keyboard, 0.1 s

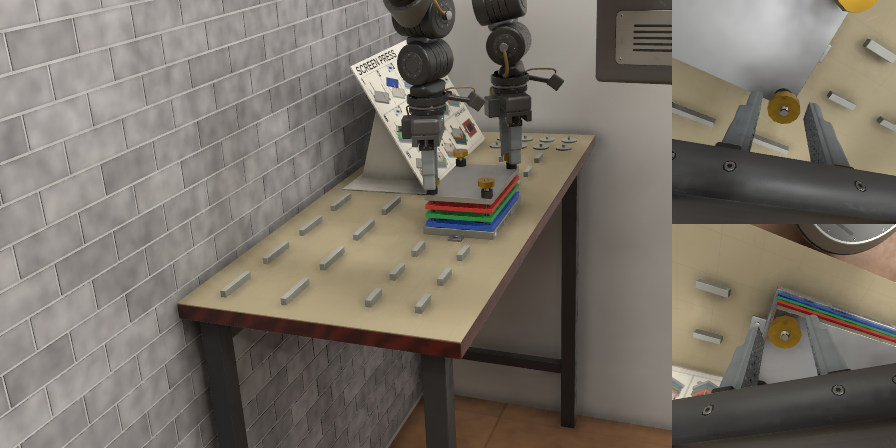R 292 467 1572, 0 100 0, 12 0 -99, 42. L 128 466 1459, 0 100 0, -19 0 -98, 42. Base. Camera 569, -3 35 94, 100 9 0

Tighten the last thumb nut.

R> r5 q9 L> r5 q9
